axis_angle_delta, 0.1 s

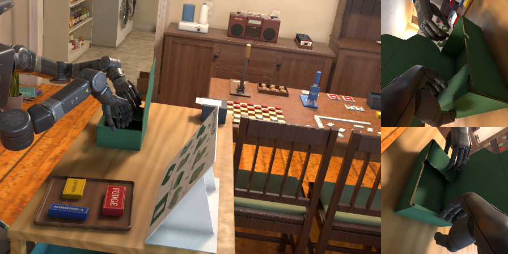R 548 103 97, 31 -2 -95, 9 100 1, 30, tips 15 24 124, 21 69 125, 4 70 125, -12 70 121, -27 72 109. L 510 344 72, 54 -2 -84, -44 84 -30, 46, tips 15 -16 124, 21 -76 125, 4 -77 125, -13 -77 122, -28 -80 109. Base. Camera 1125 -1404 779, -19 91 -38, 96 25 12

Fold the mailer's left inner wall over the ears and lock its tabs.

right position: 0.0 0.0 -0.8; rotation: -0.90 0.43 0.05 1.0; gripper: 3.3; thumb: 0.0 0.0 0.0; index: 0.1 0.6 0.1; middle: 0.0 0.0 0.1; ring: 0.0 0.0 0.0; little: 0.0 0.0 0.0
left position: 0.6 0.1 -0.8; rotation: 0.91 0.23 -0.35 8.5; gripper: 4.2; thumb: 0.0 -0.3 0.0; index: 0.0 0.1 0.0; middle: 0.0 0.0 0.0; ring: 0.0 0.0 0.0; little: 0.0 0.0 0.0
base: 0.0 0.0 0.0
